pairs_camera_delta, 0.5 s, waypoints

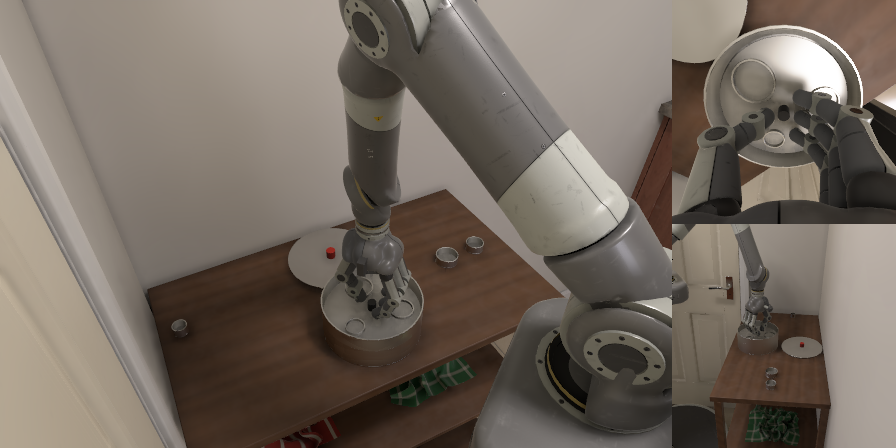R 73 145 1030, 4 76 64, 93 21 -31, 26, tips 0 -25 176, 30 20 177, 0 24 178, -30 20 177. Base. Camera 870, -4 -76 -64

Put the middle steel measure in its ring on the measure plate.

position x=-1 y=-27 z=-23 rotation rx=-0.1 ry=+0.0 rz=+0.1 grip=-1 thumb thumb_x=+0 thumb_y=+0 thumb_z=+1 index index_x=+0 index_y=+3 index_z=+2 middle middle_x=+0 middle_y=-1 middle_z=+0 ring ring_x=+0 ring_y=+3 ring_z=+2 | base forward=+0 left=+0 turn_left=+0.0
